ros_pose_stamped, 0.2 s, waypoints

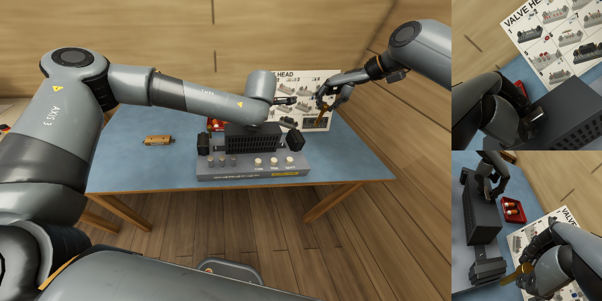R 656 -249 1060, 1 0 -100, 51 86 0, 15, tips 16 33 123, 25 63 124, 6 65 124, -14 43 56. L 600 -6 990, 2 -6 -100, -97 -23 -1, 10, tips 16 -33 123, 25 -59 125, 6 -59 124, -14 -43 57. Camera 128 15 1358, 65 12 -75, 19 -98 0
right_pose: {position: {x: 0.6555, y: -0.2493, z: 1.0600}, orientation: {x: 0.266, y: 0.964, z: 0.000, w: 0.003}}
right_gripper: {position: 0.0148}
right_thumb: {thumb_x: 0.0164, thumb_y: 0.0327, thumb_z: 0.1231}
right_index: {index_x: 0.0250, index_y: 0.0633, index_z: 0.1243}
right_middle: {middle_x: 0.0056, middle_y: 0.0647, middle_z: 0.1242}
right_ring: {ring_x: -0.0136, ring_y: 0.0432, ring_z: 0.0562}
left_pose: {position: {x: 0.5998, y: -0.0058, z: 0.9895}, orientation: {x: 0.783, y: -0.621, z: 0.028, w: 0.016}}
left_gripper: {position: 0.0095}
left_thumb: {thumb_x: 0.0164, thumb_y: -0.0332, thumb_z: 0.1230}
left_index: {index_x: 0.0246, index_y: -0.0594, index_z: 0.1246}
left_middle: {middle_x: 0.0056, middle_y: -0.0590, middle_z: 0.1245}
left_ring: {ring_x: -0.0136, ring_y: -0.0430, ring_z: 0.0565}

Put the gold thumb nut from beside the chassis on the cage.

right_pose: {position: {x: 0.6548, y: -0.2495, z: 1.0606}, orientation: {x: 0.265, y: 0.964, z: 0.000, w: 0.004}}
right_gripper: {position: 0.0000}
right_thumb: {thumb_x: 0.0214, thumb_y: 0.0668, thumb_z: 0.1070}
right_index: {index_x: 0.0230, index_y: 0.0444, index_z: 0.1172}
right_middle: {middle_x: 0.0056, middle_y: 0.0458, middle_z: 0.1153}
right_ring: {ring_x: -0.0135, ring_y: 0.0433, ring_z: 0.0561}
left_pose: {position: {x: 0.5999, y: -0.0060, z: 0.9888}, orientation: {x: 0.783, y: -0.621, z: 0.029, w: 0.016}}
left_gripper: {position: 0.0000}
left_thumb: {thumb_x: 0.0195, thumb_y: -0.0523, thumb_z: 0.1160}
left_index: {index_x: 0.0236, index_y: -0.0494, index_z: 0.1206}
left_middle: {middle_x: 0.0056, middle_y: -0.0501, middle_z: 0.1205}
left_ring: {ring_x: -0.0134, ring_y: -0.0426, ring_z: 0.0565}
